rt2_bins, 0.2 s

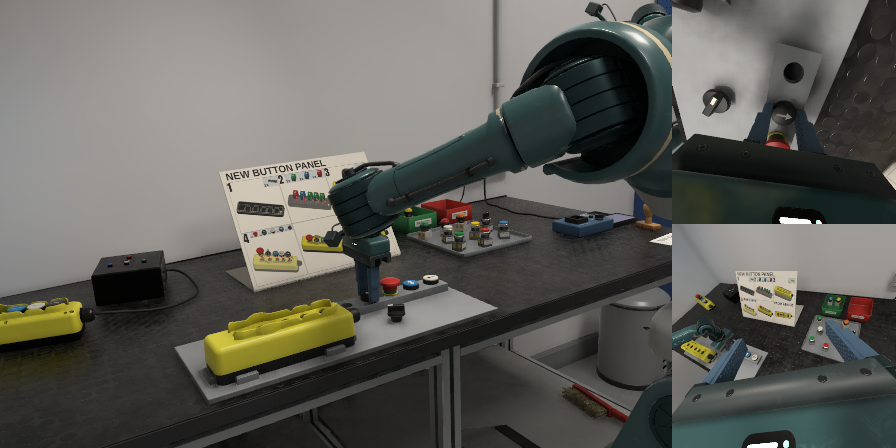R 428 -273 435, 82 35 -44, 39 -92 -1, 110. L 539 165 42, 0 -1 -100, 99 -16 0, 32. Base. Camera -307 857 459, 78 -58 -24, -60 -79 -7

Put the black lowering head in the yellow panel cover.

0 128 128 128 128 128 128 0 128 128 133 128 128 128 206 128 128 128
